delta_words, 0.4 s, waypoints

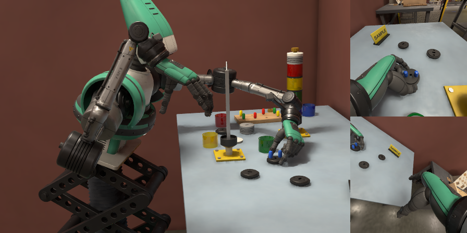R 10 300 1135, 0 100 0, 97 0 -23, 96, tips 15 -12 123, 21 106 124, 4 106 125, -13 107 122, -28 104 102. L 306 566 1453, -52 84 -17, -30 0 95, 35, tips 17 -12 124, 15 -80 125, 6 -44 68, -10 -40 61, -21 -40 55. Base. Camera 580, -1 27 96, 100 6 0

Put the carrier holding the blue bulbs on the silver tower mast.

R right 0t500500500i500500500r500500500 L left 2 up 33 away 1 ccw 2 close 15t499486499i501512498m500500496r500499496l500500497 B500500500
